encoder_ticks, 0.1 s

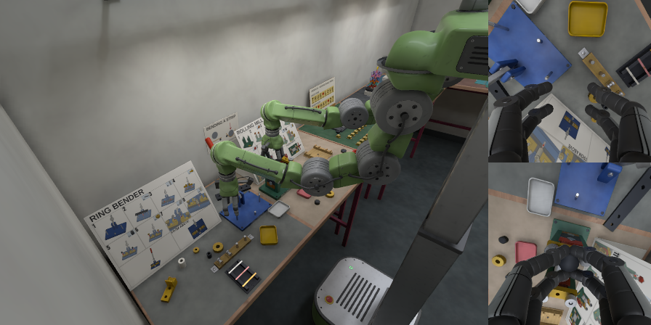R joints -37 28 45 27 42 -122 63, 530 137 179, 0 0 -100, 96 27 0, 0, tips 20 -6 144, 18 7 145, -18 6 144, -18 -6 144. L joints 30 4 48 56 128 137 54, 489 433 148, 0 -1 -100, -72 70 0, 49, tips 19 33 147, 18 -32 146, -18 -32 146, -18 32 146. Torso joints 820. Base. Camera -63 849 841, 61 -55 -58, -71 -71 -7
1631,2363,2556,2350,2530,655,2767,0,20,-6,144,18,7,145,-18,6,144,-18,-6,144,2391,2092,2596,2681,3507,3612,2658,49,19,33,147,18,-32,146,-18,-32,146,-18,32,146,820,0,0,2048

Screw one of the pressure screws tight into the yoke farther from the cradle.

1631,2360,2588,2308,2518,676,2977,0,19,4,139,18,-13,135,-18,-11,135,-18,11,135,2391,2090,2597,2683,3507,3612,2657,49,19,33,147,18,-32,146,-18,-32,146,-18,32,146,820,0,0,2048
